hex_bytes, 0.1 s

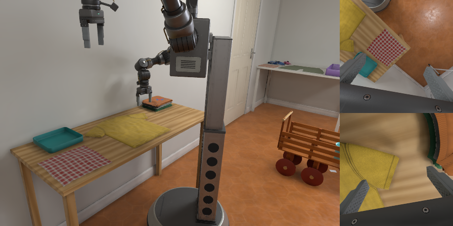R -176 595 1756, 0 100 0, 65 0 76, 110. L -289 98 987, 0 100 0, -16 0 -99, 110. Base. Camera 692, 1 36 93, 100 -3 0

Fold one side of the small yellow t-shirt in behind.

8117948037FF8007C500080880A8058008008000008008007D4
